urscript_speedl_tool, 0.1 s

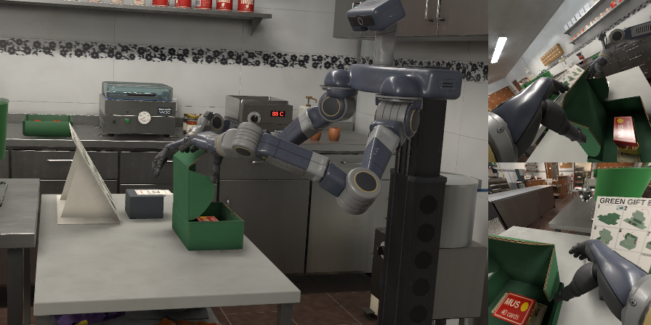R -194 374 2077, 5 78 -62, -97 -11 -21, 90, tips 15 -6 125, 21 99 126, 4 99 126, -13 100 122, -28 100 105. L -99 303 1857, -31 79 53, 58 60 -55, 96, tips 15 12 123, 20 -102 125, 4 -106 126, -12 -107 121, -27 -101 104. Base. Camera 544, 1 16 99, 100 -5 0

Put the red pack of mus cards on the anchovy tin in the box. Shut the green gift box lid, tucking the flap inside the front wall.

speedl(in_tool([0.000, 0.000, 0.000, 0.00, 0.00, 0.00]), a=5) # right
rq_move(15) # right
set_thumb([0.000, 0.000, 0.000]) # right
set_index([0.000, 0.000, 0.000]) # right
set_middle([0.000, 0.000, 0.000]) # right
set_ring([0.000, 0.000, 0.000]) # right
set_little([0.000, 0.000, 0.000]) # right
speedl(in_tool([-0.004, -0.002, 0.004, 0.00, 0.00, 0.00]), a=5) # left
rq_move(0) # left
set_thumb([0.000, 0.000, 0.000]) # left
set_index([0.000, 0.000, 0.000]) # left
set_middle([0.000, 0.000, 0.000]) # left
set_ring([0.000, 0.000, 0.000]) # left
set_little([0.000, 0.000, 0.000]) # left
set_base([0.000, 0.000, 0.00])
